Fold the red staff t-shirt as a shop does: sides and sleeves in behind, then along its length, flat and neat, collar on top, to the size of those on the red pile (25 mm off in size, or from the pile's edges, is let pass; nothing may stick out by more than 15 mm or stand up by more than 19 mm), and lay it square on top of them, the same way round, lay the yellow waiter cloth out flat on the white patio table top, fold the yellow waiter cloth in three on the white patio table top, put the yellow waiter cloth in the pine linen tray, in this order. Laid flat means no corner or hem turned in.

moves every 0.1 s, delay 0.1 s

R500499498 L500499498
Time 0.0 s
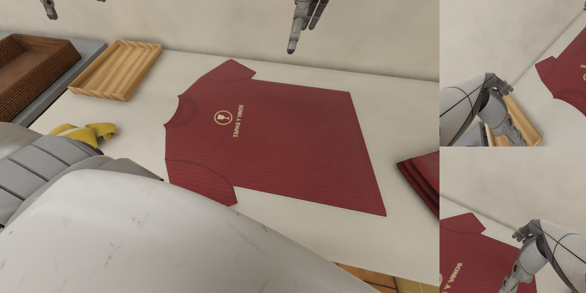C560 R545547351500600500546500589104t509490633i525612635m507613635r489613631e609513288 L418539368500600500454500411104t509510633i525388635m507387635r489387631e362551303 E527560

E491500
R501499499 E467499
E435497
E402496
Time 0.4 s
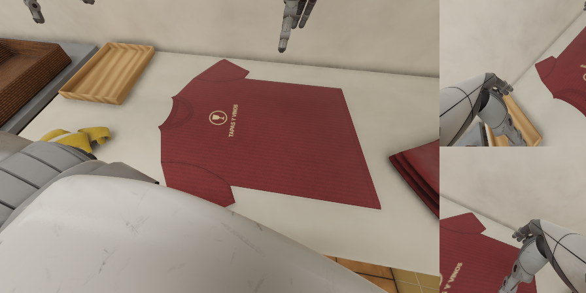C560 R531547356500600500535500594104t509490633i525612635m507613635r489613631e602514301 L403539357500600500465500406104t509510633i525388635m507387635r489387631e355551287 E520559

E379495
E368494
E373494
E391495
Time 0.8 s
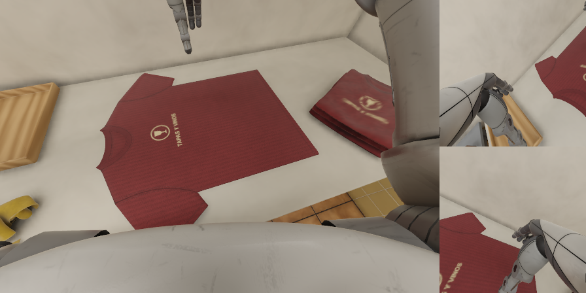C558 R463548354500600500482500598104t509490633i525612635m507613635r489613631e552514342 L352539289500600500518500402104t509510633i525388635m507387635r489387631e348552204 E490558

E423497
hold
hold
hold
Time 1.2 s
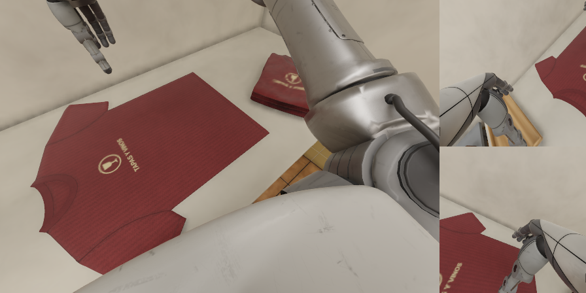C558 R433548340500600500457500590104t509490633i525612635m507613635r489613631e522514352 L343539249500600500543500409104t509510633i525388635m507387635r489387631e360552165 E475557

hold
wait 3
R502498499 L502498500
R502495499e499497500 L502494500e500495500
R501490499e499491500 L501489500e500490500
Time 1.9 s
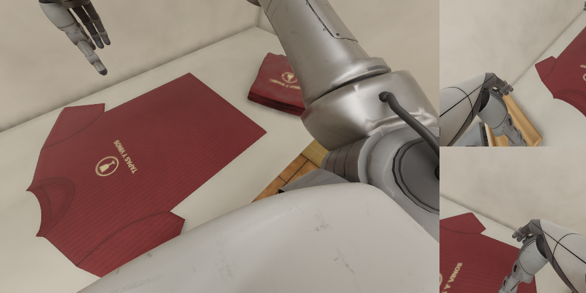C558 R432548339500600500457500590104t509490633i525612635m507613635r489613631e521514352 L343539248500600500543500410104t509510633i525388635m507387635r489387631e361551165 E474557

R501484499e499486500 L501484499e500485500
R502480499e499482500 L502480499e500481500
R502476500e499479500 L502475499e500477501
R502472500e499476499 L502471500e499473502
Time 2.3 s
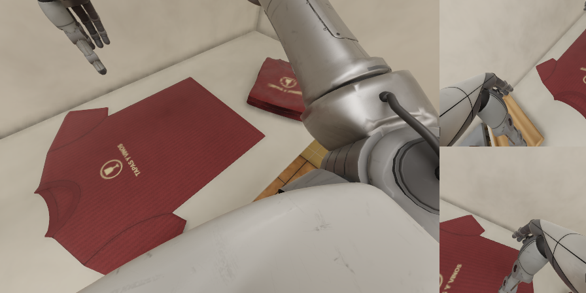C558 R432547339500600500457500590104t509490633i525612635m507613635r489613631e521514352 L342539248500600500543500410104t509510633i525388635m507387635r489387631e361551165 E474557

R502474500e498478499 L502474500e500476501
R501478499e498480500 L502478499e500479500
R501478499e498479500 L501478499e500479500
R501477499e499478500 L501477499e500477500
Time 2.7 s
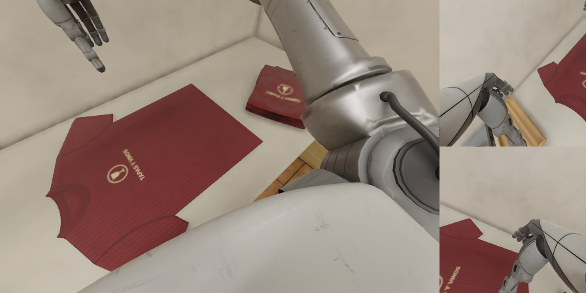C558 R432547339500600500457500590104t509490633i525612635m507613635r489613631e521513352 L342538248500600500543500410104t509510633i525388635m507387635r489387631e360551165 E474557

R502477500e499479500 L502477499e500477500
R502477500e499479500 L502477500e500478500
R502478500e499479500 L502477500e500478500
R502478499e499479500 L502477499e500478500
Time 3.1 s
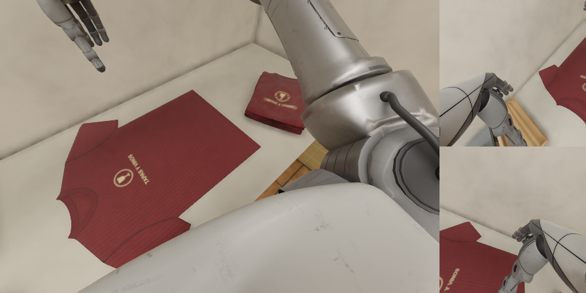C558 R432547339500600500457500590104t509490633i525612635m507613635r489613631e521513352 L342538248500600500543500410104t509510633i525388635m507387635r489387631e360550165 E474557

R501478499e498479500 L502477499e500478500
R501476499e498478499 L502476499e500477500
R502479499e499480500 L502479500e500479500
R502479499e499481500 L501479500e500479500
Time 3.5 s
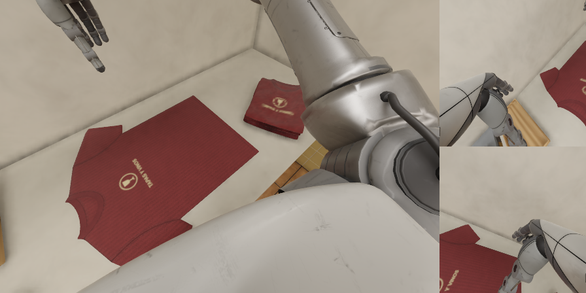C558 R432546339500600500457500590104t509490633i525612635m507613635r489613631e521513352 L343538248500600500543500410104t509510633i525388635m507387635r489387631e361550165 E474557

R502480500e499482500 L501479499e500480500
R502480500e498482500 L502480499e500481500
R502479499e498480500 L502479499e500480500
R501478499e498479500 L502478499e500479500
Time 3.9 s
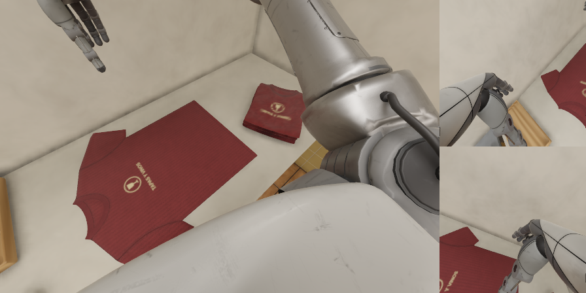C558 R432547339500600500457500590104t509490633i525612635m507613635r489613631e521513352 L343538248500600500543500410104t509510633i525388635m507387635r489387631e361551165 E474557

R502481499e498481500 L502480499e500480499
R502486499e499485501 L502485500e501484499
R502491500e499491501 L502491500e500490499
hold
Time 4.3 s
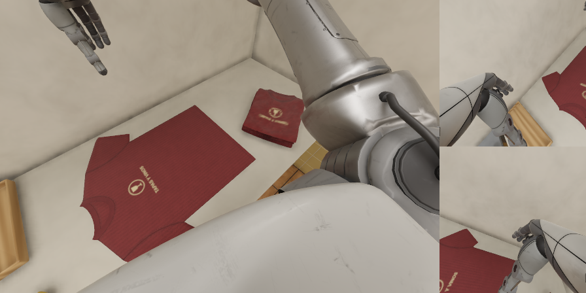C558 R432548339500600500457500590104t509490633i525612635m507613635r489613631e521514352 L343540248500600500543500410104t509510633i525388635m507387635r489387631e361552164 E474557

hold
hold
hold
hold
B499497506
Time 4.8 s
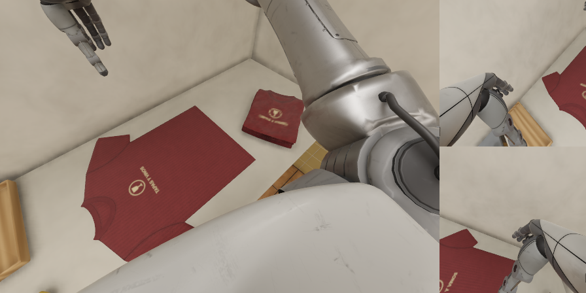C558 R432548339500600500457500590104t509490633i525612635m507613635r489613631e521514352 L343540248500600500543500410104t509510633i525388635m507387635r489387631e361552164 E474557

L502498499 B498490520
B496481537
B494474551
B494471559
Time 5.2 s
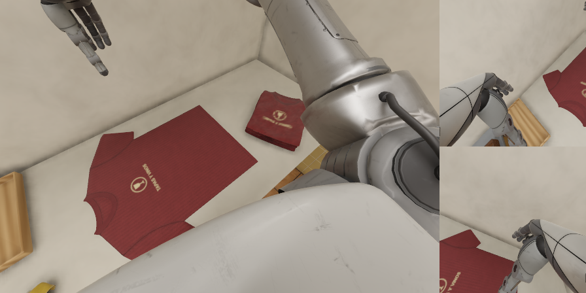C558 R433549339501600500457500590104t509490633i525612635m507613635r489613631e522514353 L343540248501600500543499410104t509510633i525388635m507387635r489387631e365552161 E474557

B494471558
B495475550
B496482537
B498491519
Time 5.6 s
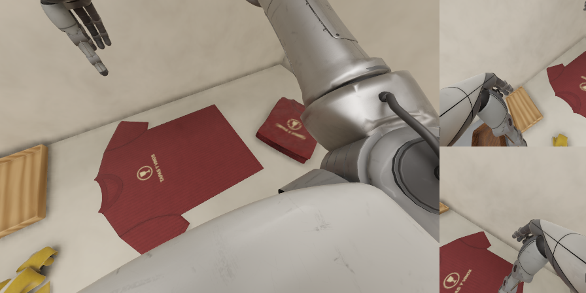C558 R432548339500600500457500590104t509490633i525612635m507613635r489613631e519515353 L342539248500600500543500410104t509510633i525388635m507387635r489387631e361552163 E474557

hold
hold
hold
hold
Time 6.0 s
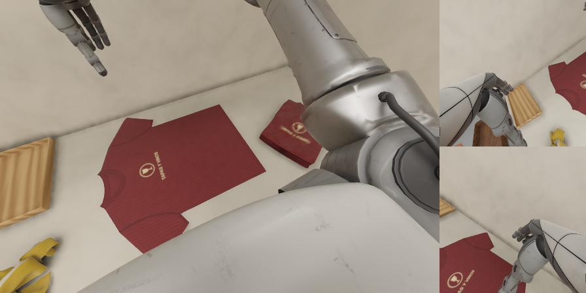C558 R432549339501600500457500590104t509490633i525612635m507613635r489613631e521514352 L342540248500600500543500410104t509510633i525388635m507387635r489387631e361552164 E474557

hold
hold
hold
hold
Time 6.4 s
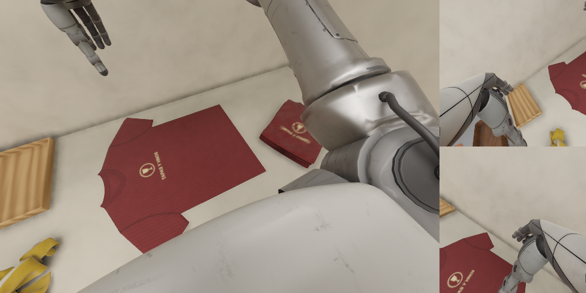C558 R432548339500600500457500590104t509490633i525612635m507613635r489613631e521514352 L343539248500600500543500410104t509510633i525388635m507387635r489387631e361552164 E474557

hold
E501500
E514502
E541505
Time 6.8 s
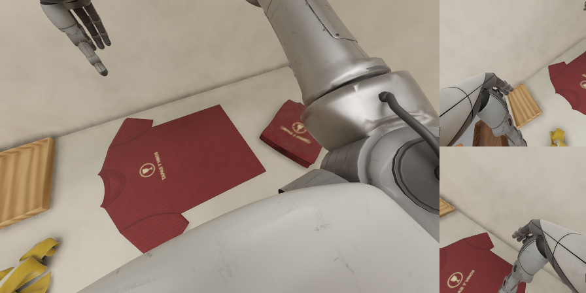C558 R433548339500600500457500590104t509490633i525612635m507613635r489613631e522514352 L343540248500600500543500410104t509510633i525388635m507387635r489387631e361552165 E474557

E571508
E589510
E585509
E560507
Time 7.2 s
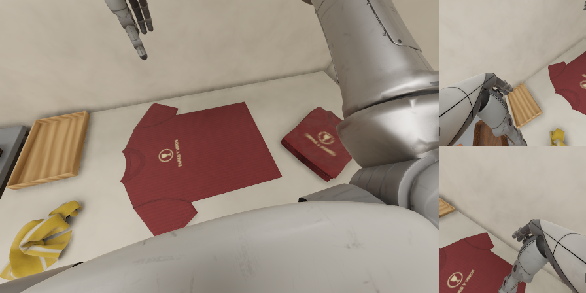C560 R466548355500600500485500599104t509490633i525612635m507613635r489613631e555514341 L354539293500600500515500401104t509510633i525388635m507387635r489387631e347551208 E491559

hold
hold
hold
hold
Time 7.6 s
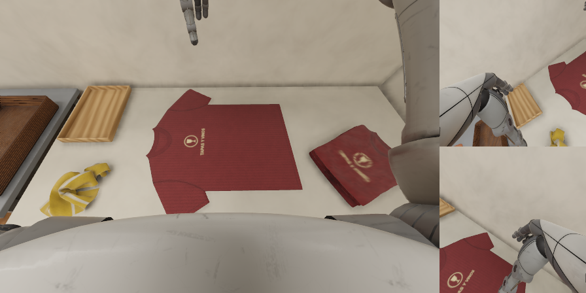C561 R486547359500600500500500600104t509490633i525612635m507613635r489613631e572513332 L365539316500600500499500400104t509510633i525388635m507387635r489387631e345551233 E500560

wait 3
R501500498499500501500
R498502496498500504500
R494506492495501509500e503507502
R489509488491502514500e506509502
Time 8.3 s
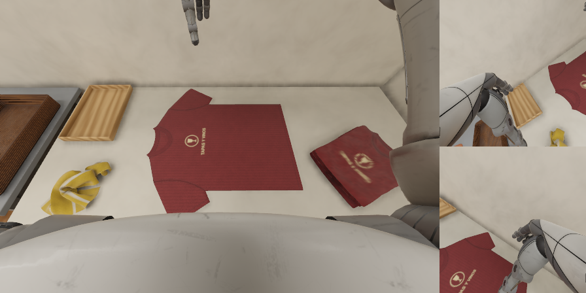C561 R485548358496600497501503600104t509490633i525612635m507613635r489613631e573515332 L365539316500600500499500400104t509510633i525388635m507387635r489387631e345551233 E500560

R485509484486503518500e509515503
R482508479482505523500e512519503
R479505475477507528500e515523503
R477498473471511533500e519526502
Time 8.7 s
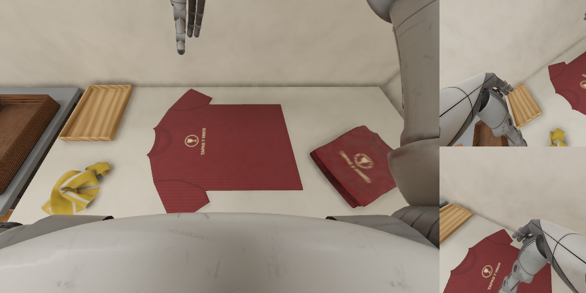C561 R476552349466591477503526597104t509490633i525612635m506613635r489613631e578522333 L365539316500600500499500400104t509510633i525388635m507387635r489387631e345551233 E500560

R478489473465515535500e521529501
R481478475458518537500e523535500
R486466483451521538500e525537498
R494456496445524538500e528537495
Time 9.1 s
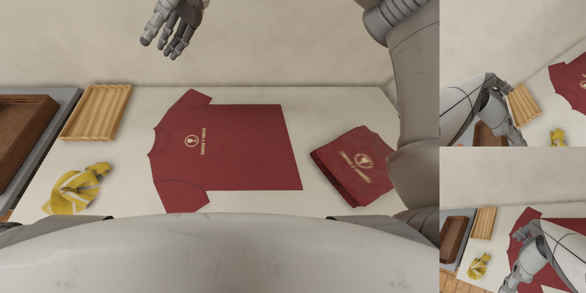C561 R464544338421540454497573568104t509490633i525612635m506613635r489613631e588535333 L365539316500600500499500400104t509510633i525388635m507387635r489387631e345551233 E500560

R505450514438527538500e528542494
R518451533431528537500e528545490
R532459553426528536500e528544487
R546474570422528536500e528543484
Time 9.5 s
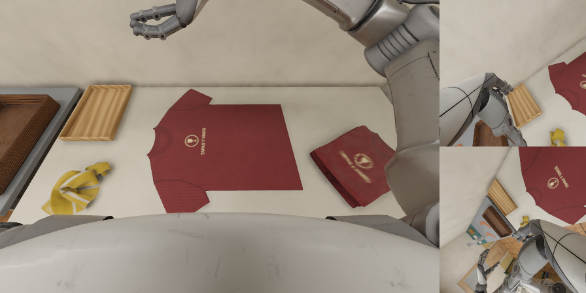C561 R466520349409460495461591489104t509490633i525612635m506613635r489613631e600551328 L365539316500600500499500400104t509510633i525388635m507387635r489387631e345552233 E500560

R558495582419527536500e528543481
R569520587419527537500e527543478
R576547584420527537500
R580571573422527537500
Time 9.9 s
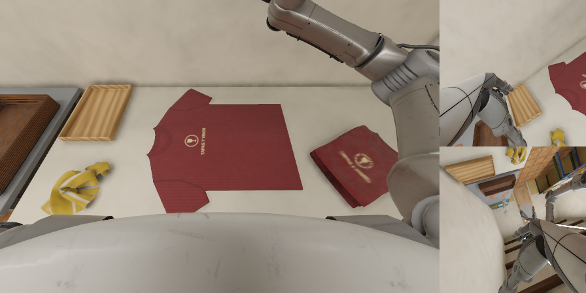C561 R494522388449470580415507448104t509490633i525612635m506613635r489613631e613566319 L365538316500600500499500400104t509510633i525388635m507387635r489387631e345551233 E500560

R581590558425529536500
R580602538430531534500
R576607517436533530500
R573605498443533524500
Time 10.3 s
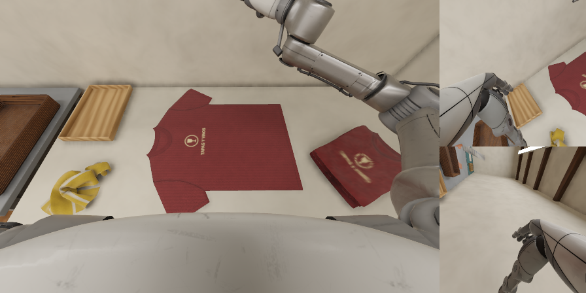C561 R529566411482552583425438522104t509490633i525612635m506613635r489613631e623578307 L365539316500600500499500400104t509510633i525388635m507387635r489387631e345551233 E500560

R569596483451533518500
R565584472459532511500
R560571466466529505500
R554558464471525502500
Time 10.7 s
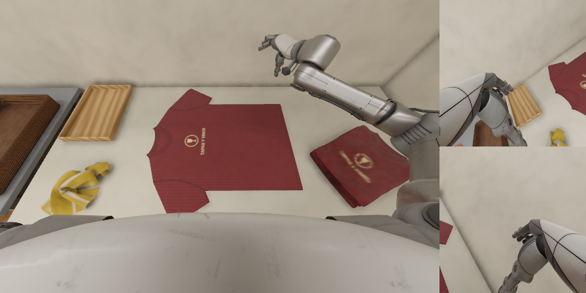C561 R558607401492592537466462586104t509490633i525612635m506613635r489613631e631583294 L365538316500600500499500400104t509510633i525388635m507387635r489387631e345551233 E500560

R547546464476521500500
R539535468481517498500
R530526473486513497500
R521517480490509497500
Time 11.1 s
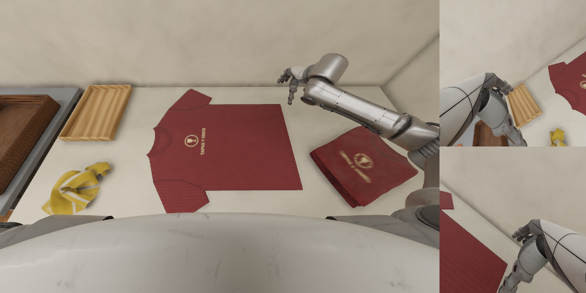C561 R577626386498600507494493600104t509490633i525612635m506613635r489613631e637583287 L365538316500600500499500400104t509510633i525388635m507387635r489387631e345551233 E500560

R513509487494506498500
hold
hold
hold
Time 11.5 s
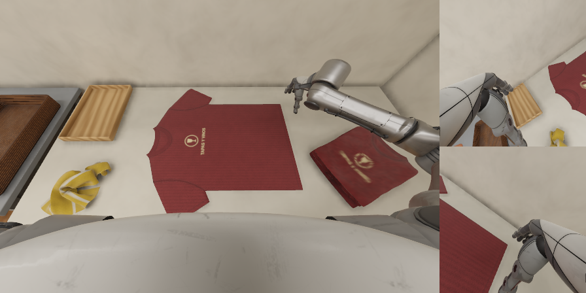C561 R581630381500600500501500600104t509490633i525612635m506613635r489613631e637583285 L365539316500600500499500400104t509510633i525388635m507387635r489387631e345551233 E500560

hold
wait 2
R501499498
hold
hold
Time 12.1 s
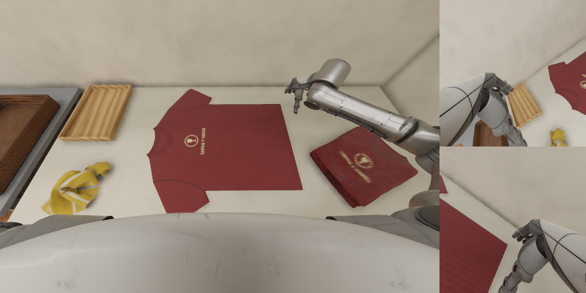C561 R582630381500600500501500600104t509490633i525612635m506613635r489613631e638582285 L365539316500600500499500400104t509510633i525388635m507387635r489387631e345551233 E500560

R501499499
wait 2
Le500504507
Le500510514
Le500513516
Le501511519
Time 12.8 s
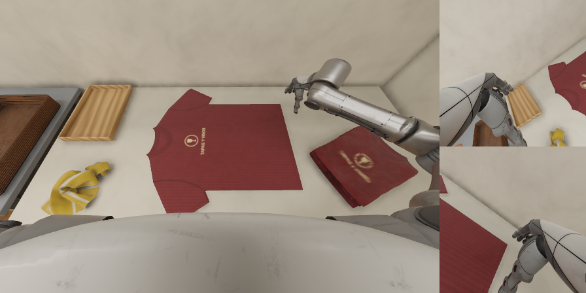C561 R582630381500600500501500600104t509490633i525612635m506613635r489613631e638582285 L365538316500600500499500400104t509510633i525388635m507387635r489387631e345555238 E500560

Le501513518
Rt500503501i500497501m500496500r500496500 L503500500t500497501i500503501m500503500r500503500e501509514
R501500499t501507501i500493501m500493500r500493500 L505503503t501493501i500507501m500507500r500507500e500502503
R501501500t501510500i500490500m500490500r500490500 L510507508t502490500i500510500m500510500r500510500e500495499
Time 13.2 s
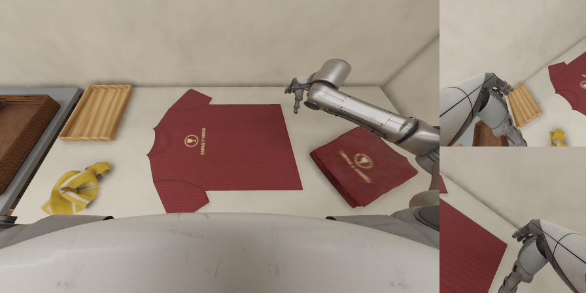C561 R582630381500600500501500600103t509491633i525611635m506611635r489611631e638582285 L365539316500600500499500400103t509509634i525389635m506389635r489389631e345559243 E500560

R501503500t502510500i500490499m500490500r500490500 L516512514t502490500i500510500m500511500r500511500
R501504501t502509499i500491499m500489500r500490500 L521517520t501491499i500509499m500511500r500511500
R501505501t502509500i500491500m500489500r500490500 L525521525t501491500i500509500m500511500r500510500
R500505502t502510500i500490500m500489500r500489500 L527524526t502490500i500510500m500511500r500510500
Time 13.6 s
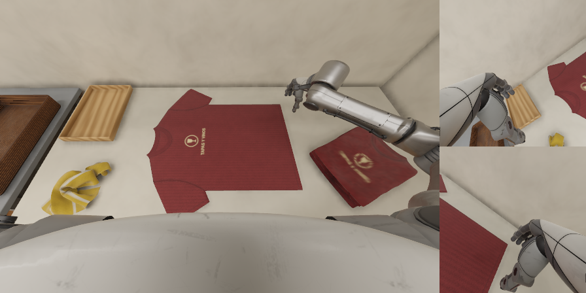C561 R582632382500600500501500600077t511504634i525597635m506597635r489598631e637584286 L373546324500600499499499400076t511496634i525403635m506403635r489403631e345557244 E500560

R500506502t502511500i500490500m500489500r500489500 L526525525t502489500i500510500m500511500r500511500
R501505501t501504500i500495500m500495500r500495500 L525526525t501491500i500504500m500505500r500505500
R501505501t501504500i500495500m500495500r500495500 L525526525t501496500i500505500m500505500r500505500
R501506501t500503500 L525527525t500502500i500501500m500501500
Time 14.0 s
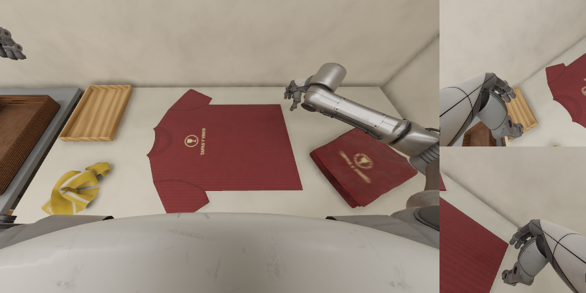C561 R582634383500600500501500600056t513514634i525587635m506586635r489587631e636585286 L384557336500600499499499400054t513484634i525412636m506414635r489413631e345553247 E500560

R500507501t500507500i500496500 L525528524t500495500i500505500m500503500
R500506502t500500501i500499500 L524529524t500499500i500501500m500501500
R501506502t500501500i500499500m500499500 L523530524t500496500i500502500m500501500
R501507501m501500500 L522531523t500501500e504512527
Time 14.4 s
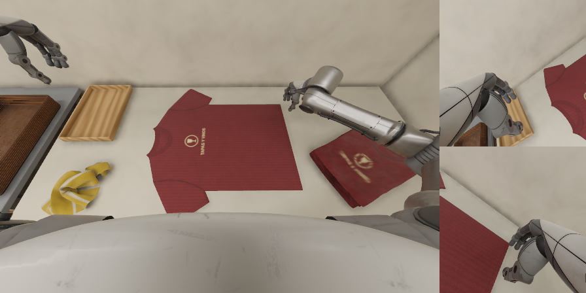C561 R582638384500600500501500600050t513518634i525584635m506584635r489584631e635587286 L394570347499600498500498400049t513482634i525416636m506416635r489416631e346548253 E500560

R500508501m500501500 L522531522e506527531
R500507501m500501500 L522532522
R500507501 L521533522
R500508501 L520534521
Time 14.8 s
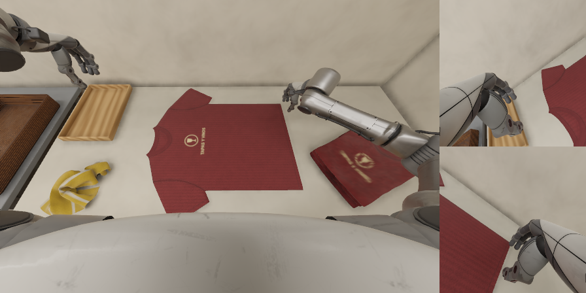C561 R582640385500600500501500600049t513518634i525583635m507584635r489584631e634588286 L403583357500600499499499400050t513482634i525416636m506416635r489416631e349559266 E500560

R501508501 L519535520
R501508501 L518536519
R500508500 L517537519
R500508500 L517537519
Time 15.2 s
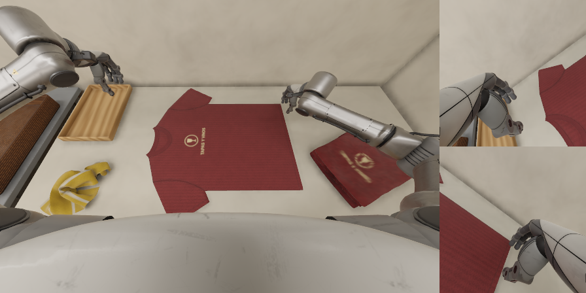C561 R582644385500600500500500600049t513518634i525583635m507584635r489584631e632591286 L411599366500600499499499400050t513482634i525416636m506417635r489416631e355573276 E500560

R500509501e496501503 L516538518
R500509501e496501503 L515538517
R500508501e495504502 L514539516
R500510500e495507502 L514540515
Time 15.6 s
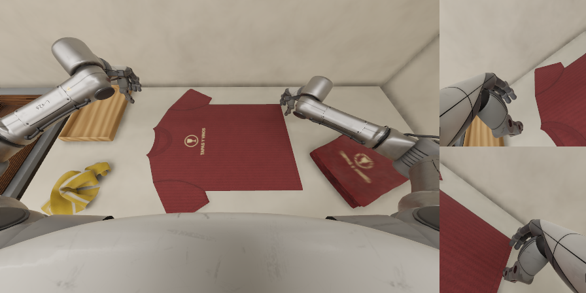C561 R582649386500600500501500600049t513518634i525583635m507584635r489584631e631592286 L418617374500600499499499400050t513482634i525416636m506417635r489416631e363586282 E500560

R500509501e495506502 L513540515
R500509501e495506502 L512541515
R500509501500500500500e495506502 L511541514
R500509500 L511542513
